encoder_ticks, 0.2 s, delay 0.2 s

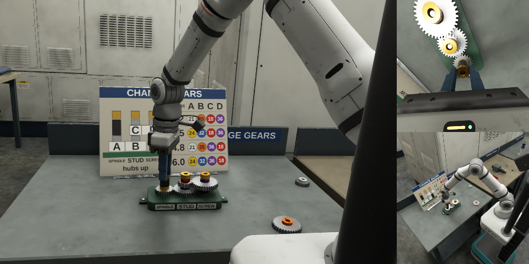R joints -34 38 102 0 40 143, 510 303 946, 0 0 -100, -94 33 0, 26. Torso joints 572. Base. Camera -316 355 1306, 95 -16 -28, -15 -99 6
1662,2486,3209,2047,2498,3681,26,572,0,0,2048

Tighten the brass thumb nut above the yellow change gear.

1661,2488,3206,2047,2505,3819,17,572,0,0,2048
